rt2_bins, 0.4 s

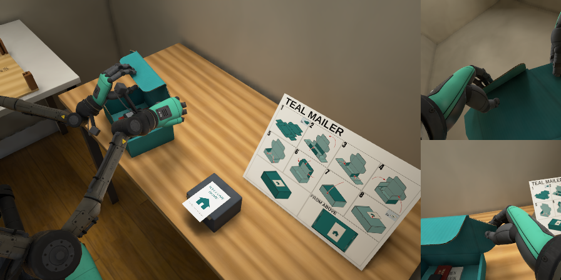R 656 -51 191, 46 62 -64, 89 -35 29, 0, tips 15 40 125, 21 54 126, 4 53 125, -12 52 121, -28 50 109. L 608 113 210, 99 -7 -8, -8 0 -100, 44, tips 15 -21 124, 20 -79 124, 4 -81 124, -12 -76 122, -27 -73 110. Base. Camera 303 -741 848, 40 56 -73, 81 -58 0

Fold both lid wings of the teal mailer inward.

0 128 128 128 128 128 128 255 128 128 128 128 128 128 128 128 128 128 128 128 128 128 128 125 128 130 128 128 128 156 128 128 128 128 133 129 128 135 129 128 129 128 128 128 128 128 128 128
